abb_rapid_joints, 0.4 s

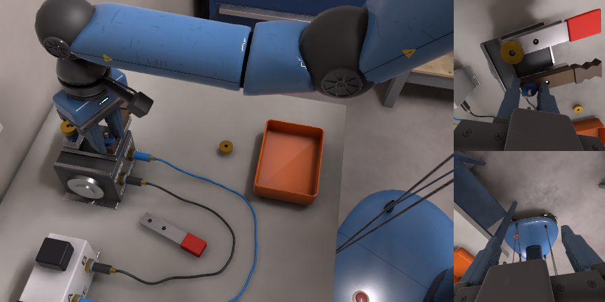R joints -19 22 92 0 -114 19, 528 -64 196, 0 0 -100, 0 -100 0, 94. L joints 26 34 58 0 -92 -28, 576 460 123, 0 0 -100, -4 -100 0, 28. Torso joints 845. Base. Camera 173 690 721, 33 -45 -83, -79 -61 2
T_ROB_R: MoveAbsJ [-18.8,21.5,92.2,0.0,-113.7,18.7], vmax, fine, tool0;
T_ROB_R: g_MoveTo 94.0;
T_ROB_L: MoveAbsJ [26.3,34.2,58.3,0.2,-92.4,-28.5], vmax, fine, tool0;
T_ROB_L: g_MoveTo 28.5;
Set_torso [845.0];
Set_base [0.0,0.0,0.0];

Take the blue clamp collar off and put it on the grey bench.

T_ROB_L: MoveAbsJ [26.3,34.1,58.9,0.2,-93.1,-28.5], vmax, fine, tool0;
T_ROB_L: g_MoveTo 0.0;
Set_base [-0.1,0.0,0.0];
